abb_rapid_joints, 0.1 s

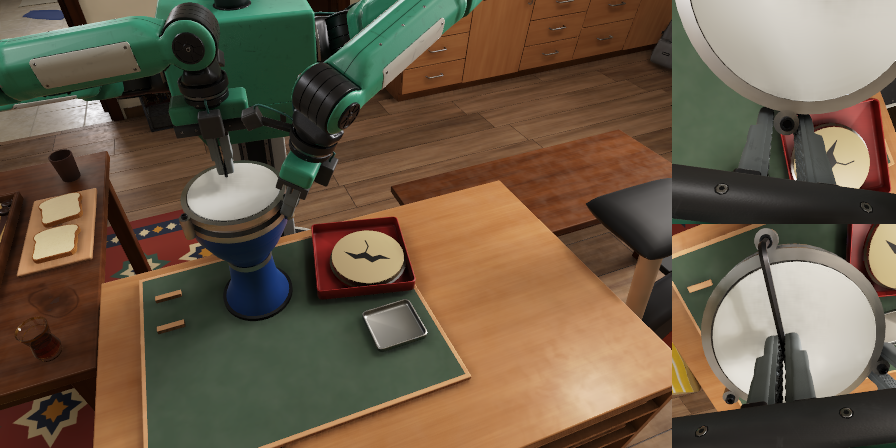R joints 112 29 -86 111 -67 95 -94, 464 -45 321, 0 1 -100, 3 100 1, 4. L joints 128 24 -122 99 -38 64 115, 530 49 270, -17 -30 -94, -88 47 1, 18. Torso joints 563. Base. Camera 1113 7 753, -72 14 -68, 23 97 -4
T_ROB_R: MoveAbsJ [112.0,29.2,-86.0,111.2,-66.8,95.1,-94.1], vmax, fine, tool0;
T_ROB_R: g_MoveTo 3.9;
T_ROB_L: MoveAbsJ [128.4,23.8,-122.4,99.4,-37.7,63.7,115.0], vmax, fine, tool0;
T_ROB_L: g_MoveTo 17.9;
Set_torso [563.3];
Set_base [0.0,0.0,0.0];

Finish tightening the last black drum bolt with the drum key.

T_ROB_R: MoveAbsJ [112.6,30.4,-86.8,111.8,-66.5,95.3,-88.8], vmax, fine, tool0;
T_ROB_R: g_MoveTo 0.0;
T_ROB_L: MoveAbsJ [128.5,23.8,-122.4,99.4,-37.8,63.7,115.0], vmax, fine, tool0;
T_ROB_L: g_MoveTo 0.0;
Set_base [0.1,0.0,0.0];
